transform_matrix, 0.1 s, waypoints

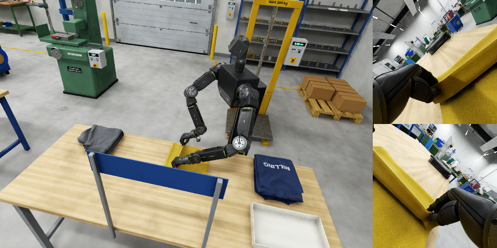R 412 17 47, 18 -7 -98, 91 -36 20, 0, tips 12 33 105, 23 41 105, 5 45 107, -11 38 103, -23 40 92. L 523 228 47, 27 -14 -95, -84 44 -31, 0, tips 15 -38 102, 18 -51 106, 3 -48 105, -10 -44 102, -24 -45 92. Base. Camera 806 1214 1155, -26 -77 -58, -96 27 7
right matrix: 0.368 0.912 0.183 0.412 0.930 -0.361 -0.073 0.017 0.000 0.197 -0.980 0.047; gripper: 0.000; thumb: 0.012 0.033 0.105; index: 0.023 0.041 0.105; middle: 0.005 0.045 0.107; ring: -0.011 0.038 0.103; little: -0.023 0.040 0.092
left matrix: -0.460 -0.845 0.274 0.523 -0.888 0.438 -0.140 0.228 -0.002 -0.308 -0.951 0.047; gripper: 0.000; thumb: 0.015 -0.038 0.102; index: 0.018 -0.051 0.106; middle: 0.003 -0.048 0.105; ring: -0.010 -0.044 0.102; little: -0.024 -0.045 0.092
base: 0.000 0.000 0.000

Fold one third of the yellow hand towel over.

right matrix: 0.377 0.906 0.190 0.429 0.926 -0.369 -0.077 0.008 0.000 0.205 -0.979 0.048; thumb: 0.015 0.058 0.093; index: 0.016 0.031 0.100; middle: 0.004 0.035 0.102; ring: -0.010 0.038 0.102
left matrix: -0.461 -0.836 0.298 0.541 -0.888 0.433 -0.158 0.220 0.003 -0.337 -0.941 0.048; thumb: 0.015 -0.051 0.095; index: 0.017 -0.038 0.100; middle: 0.003 -0.043 0.103; little: -0.023 -0.046 0.092
base: -0.001 0.000 0.000
